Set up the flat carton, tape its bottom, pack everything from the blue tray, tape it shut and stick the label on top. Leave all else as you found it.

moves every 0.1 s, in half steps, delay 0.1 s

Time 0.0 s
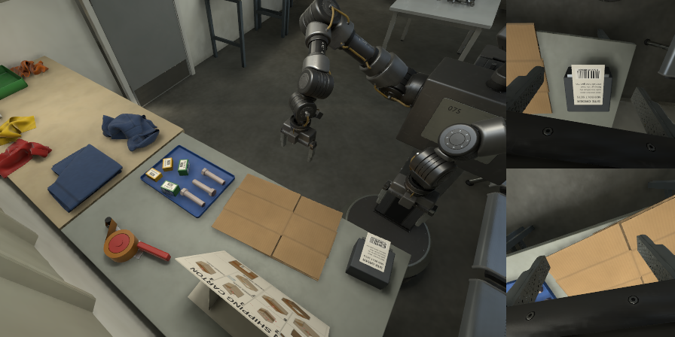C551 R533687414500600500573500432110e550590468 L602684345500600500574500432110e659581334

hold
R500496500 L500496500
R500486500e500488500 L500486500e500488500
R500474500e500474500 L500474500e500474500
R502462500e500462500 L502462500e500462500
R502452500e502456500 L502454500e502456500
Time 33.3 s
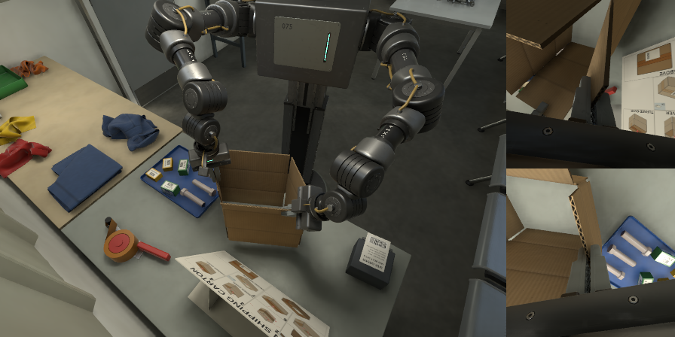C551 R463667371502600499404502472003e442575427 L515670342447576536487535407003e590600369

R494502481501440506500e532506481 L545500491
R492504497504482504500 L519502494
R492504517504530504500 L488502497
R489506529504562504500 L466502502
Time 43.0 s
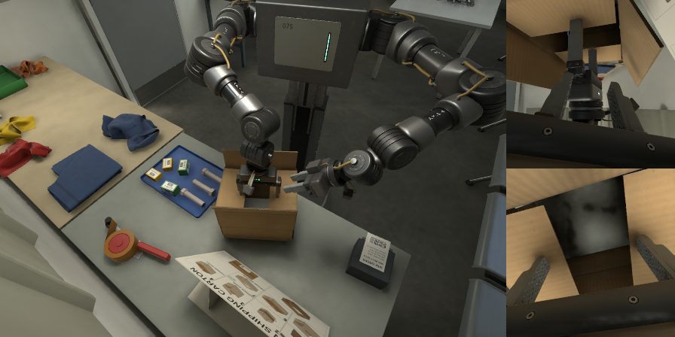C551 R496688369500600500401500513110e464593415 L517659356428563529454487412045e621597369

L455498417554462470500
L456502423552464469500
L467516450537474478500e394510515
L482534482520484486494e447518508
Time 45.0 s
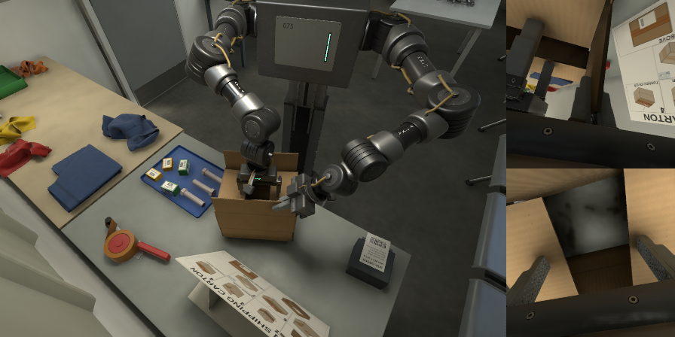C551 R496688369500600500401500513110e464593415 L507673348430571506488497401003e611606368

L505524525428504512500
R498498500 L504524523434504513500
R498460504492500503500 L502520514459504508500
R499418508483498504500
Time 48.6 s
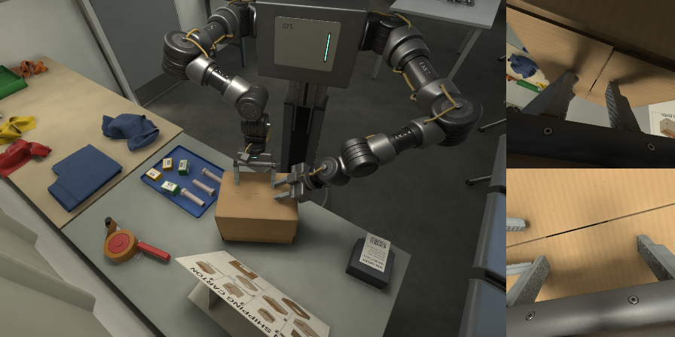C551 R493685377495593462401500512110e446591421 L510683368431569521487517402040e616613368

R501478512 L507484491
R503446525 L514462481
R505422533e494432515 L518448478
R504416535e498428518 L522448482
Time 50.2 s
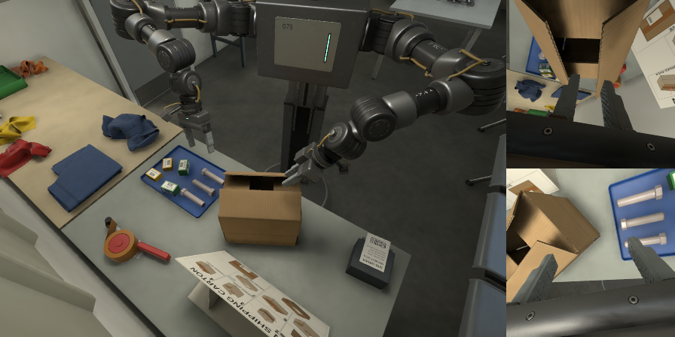C551 R443662401509593466429531564089e398584474 L516659362443582508467486407028e614586369

R381500538507538477500e470522593 L489496509463526484500
R384500536509538477496e477516584 L491498509466526482497
R384498536509538477500e485516569 L491498509468526480500
R383502538511538477496e490514551 L493498509470528479496
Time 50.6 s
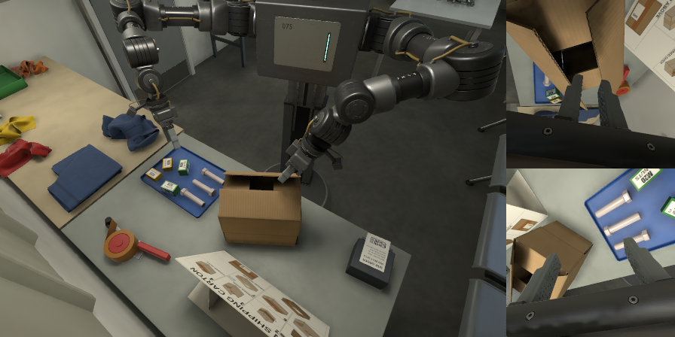C551 R421662408516593467452536580080e393587489 L514658364453588497450470419021e606579370

R387508536511538477500 L491498509470528479500
R394516533511538477496 L491498509470528477497
R408530530510538479500 L491498509472528477500
R419544525512538479496 L491496509475530475496
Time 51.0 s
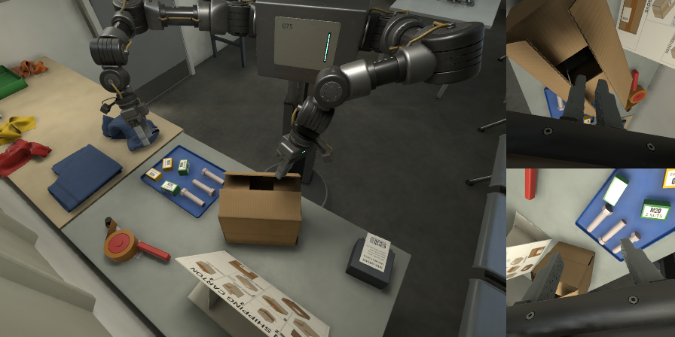C551 R398663415523592469482536592072e391591497 L512658366465593486430464438014e594571374

R431562523514538479500 L493498509475530475500
R444578516514538479495 L491496509477530473500
R458596514514538479500 L491496511477528471500e425468542
R467608511514536479496 L491496511479528472497e429470545
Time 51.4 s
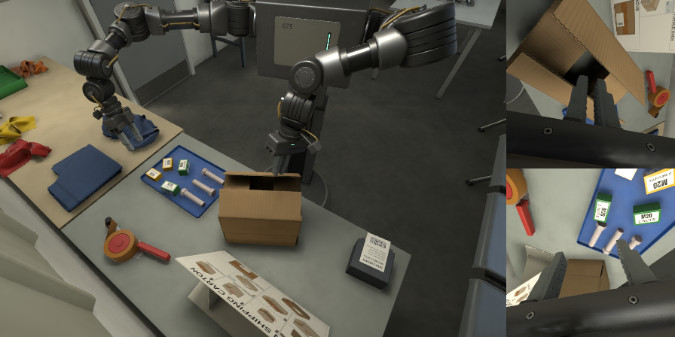C551 R383675419529591471513527596063e391597493 L510657368478594475413470461010e580565379

R475618509516536480500 L491494511479530470500
R479622508516538480496 L491494509481530470495
R481622506516538480500 L493494509483528468500
R481616508516534480500e539590420 L495496510485526468500
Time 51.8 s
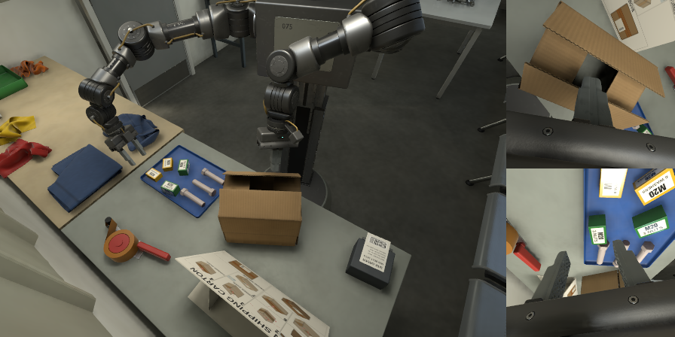C551 R377699421535589473541512591055e393610483 L508656370492593465402486484000e566560388

R489574505511522489500e530562447 L495496508490518481500
R496526502e510524481 L498498502497506494500
Re500502500 L504500500
hold
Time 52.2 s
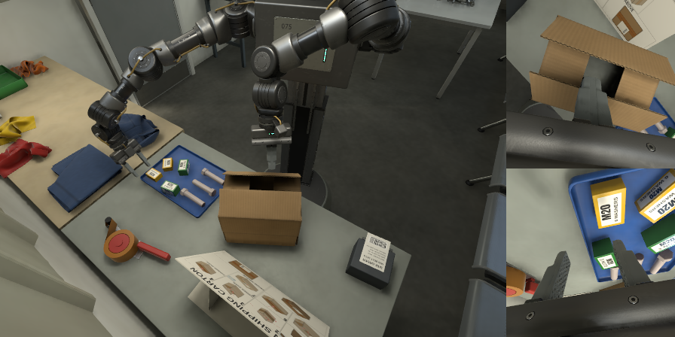C551 R374715422539588474556500583055e399623472 L507655371501591459400500497000e557558395

hold
hold
hold
R496502498 L498500500
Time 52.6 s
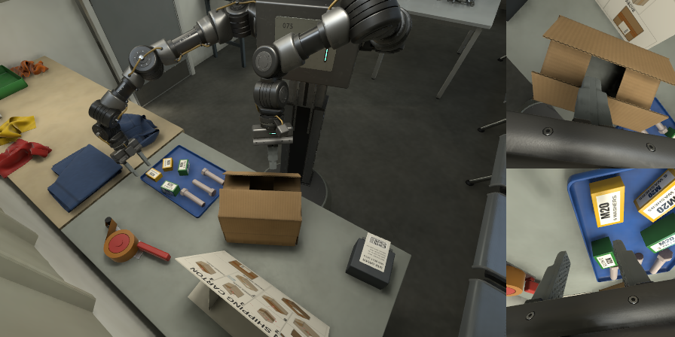C551 R374714422539588474556500583055e399622472 L507655371501591459400500497000e557558394

L500500500
hold
hold
hold
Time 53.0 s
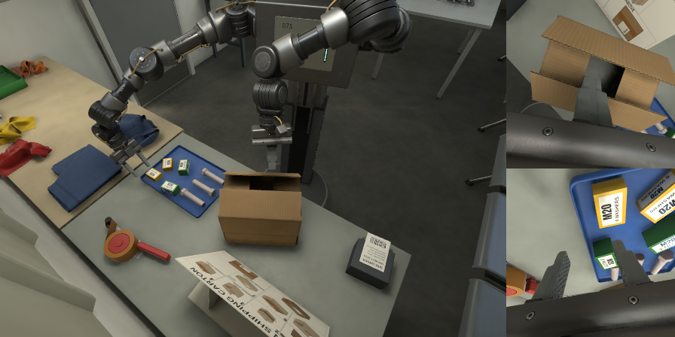C551 R374715422539588474556500583055e400623471 L507656371501591459400500497000e557558394

hold
B504500502
B514500509
B528500519
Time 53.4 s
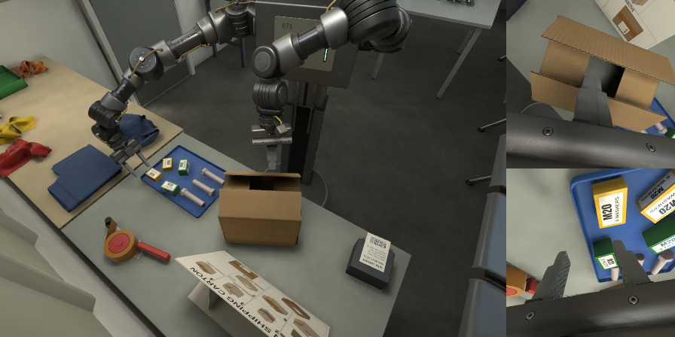C551 R374715421539588474555501583055e399623470 L507655371501591459400500497000e557558394

B542501527
B553502534
R501506488 B558502537
B558502536
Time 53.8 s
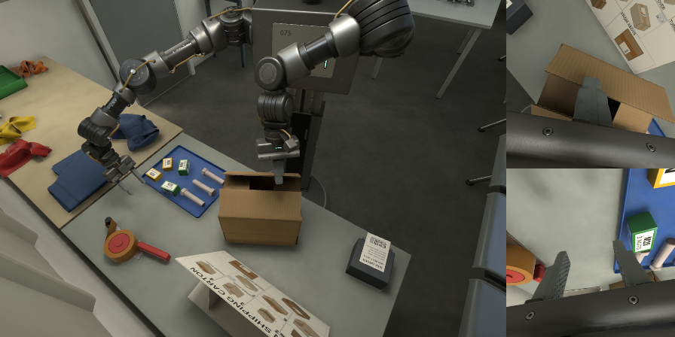C551 R375715393540588476549501587055e397623444 L512655353504591459401500489000e560558379

R502496502500500500500 B555502535
B546501530
R503494506 B536501522
B521500512
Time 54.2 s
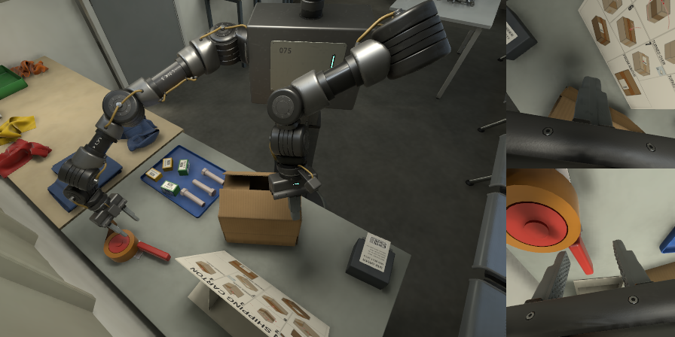C551 R380715353543588481540500592055e398623406 L520656326508591460402500479000e566558359

R499496508
hold
hold
hold
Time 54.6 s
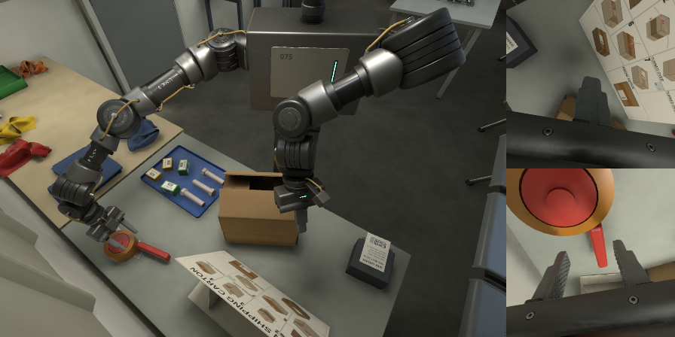C551 R382715345543588482538500593055e398623398 L522656321509591461403500477000e567558354

hold
hold
hold
hold
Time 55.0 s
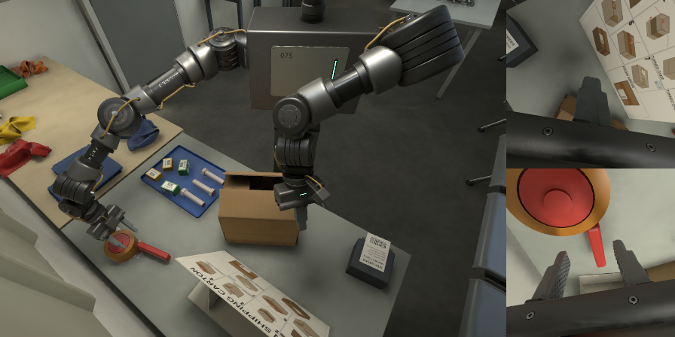C551 R382715345543588482538500592055e397623398 L522656321509591460403500477000e567558354

hold
hold
R517528496500502500500
R533556491500504500500
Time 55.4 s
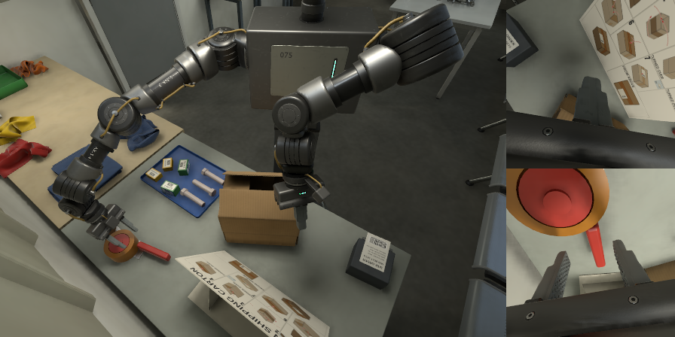C551 R382715345543588482538500592055e397623398 L522655322509591460403500477000e567558354

R537562492
R529550493500502500500
R523540492
R519536492
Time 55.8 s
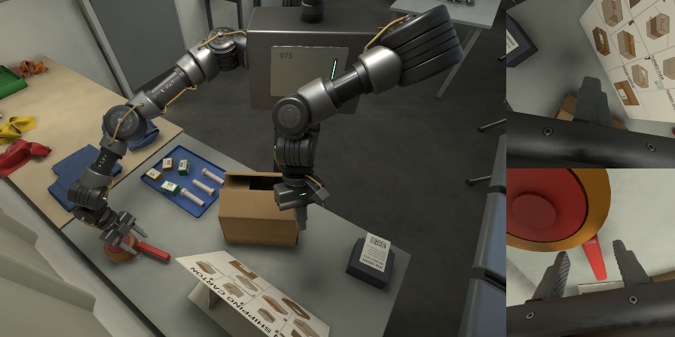C551 R388726344543588481540500592055e400630398 L522656321509591460403500477000e567558354

R519536492
R517534494
R511522495
hold
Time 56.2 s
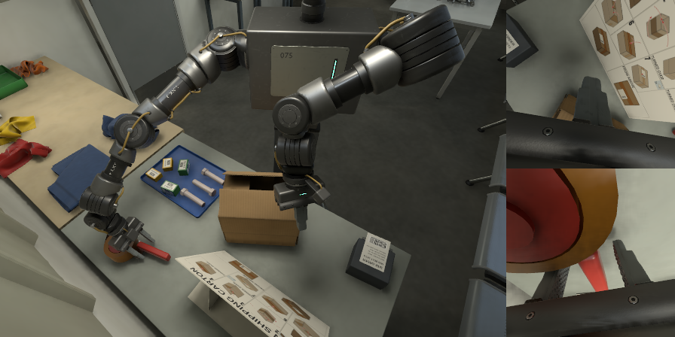C551 R392733342543588481540500592055e405636395 L522656321509591460403500477000e567558354

hold
R500498500500500500460
R500498500500500500460
R500500498500500500460
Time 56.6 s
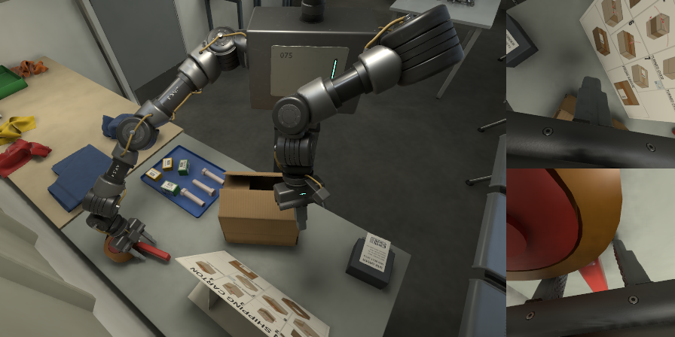C551 R392734342543588481540500592055e405637395 L522656321509591460403500477000e567558354

R500500500500500500460
R500500500500500500462
hold
R500498500
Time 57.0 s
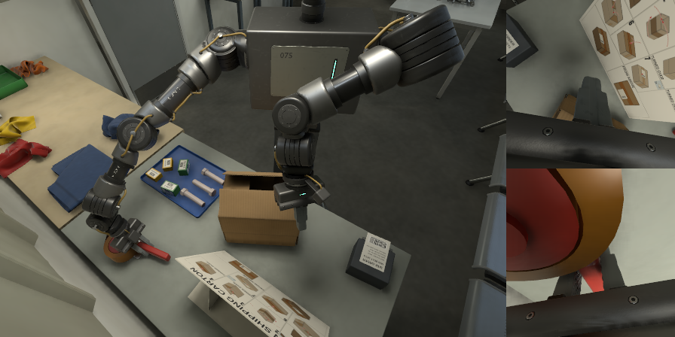C551 R392734342543588481540500592022e406637395 L522656321509591460403500477000e567558354

hold
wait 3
R502496502
R502494502
hold
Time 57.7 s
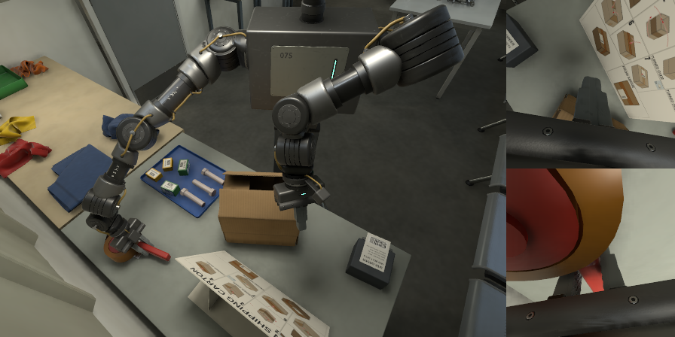C551 R393734342543588481540500592022e405637395 L522656321509591460403500477000e567558354

hold
hold
R500470500
R500440500
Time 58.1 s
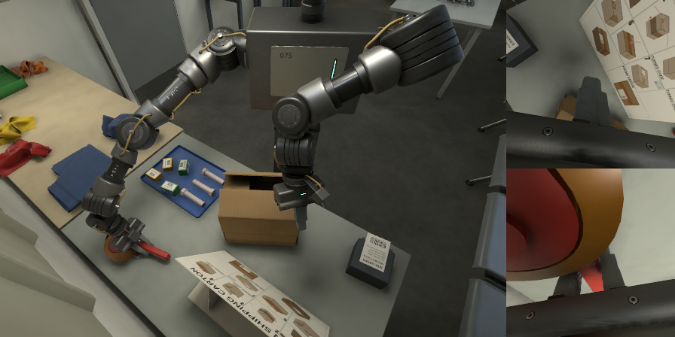C551 R393734343544588481540500592022e405637395 L522656321509591460403500477000e567558354

R498408500
R500396500
R500426502
R502468500
